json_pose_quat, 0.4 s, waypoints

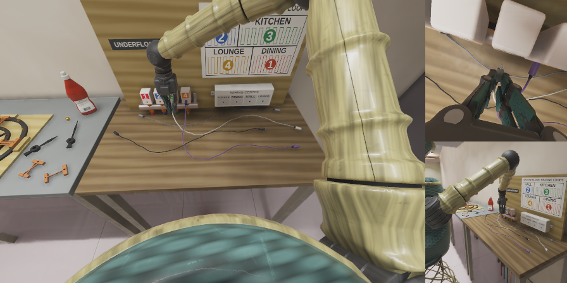R 772 29 112, 0 -1 -100, -17 -99 1, 11. Base. Head -12 49. Camera 126 -17 595, 64 -14 -76, -22 -98 0
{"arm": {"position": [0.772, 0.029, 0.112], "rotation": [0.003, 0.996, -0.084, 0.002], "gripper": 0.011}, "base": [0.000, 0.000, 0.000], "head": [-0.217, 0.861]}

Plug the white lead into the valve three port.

{"arm": {"position": [0.775, 0.028, 0.111], "rotation": [0.003, 0.996, -0.088, 0.001], "gripper": 0.000}, "head": [-0.215, 0.860]}
